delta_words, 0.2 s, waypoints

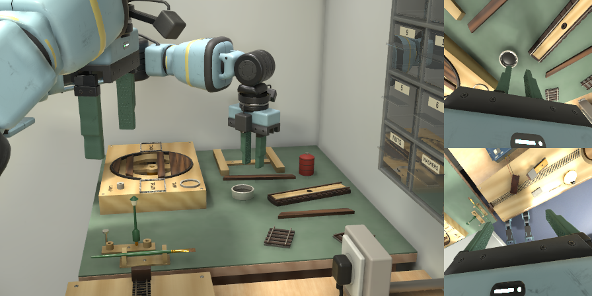R -135 197 663, 0 100 0, -14 0 -99, 110. L 67 421 1197, -1 100 0, 73 1 -68, 27. Base. Camera 1316, 0 31 95, 100 0 0

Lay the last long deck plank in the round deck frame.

R right 0 tipaway 0 L right 0 tipaway 0 B519517456
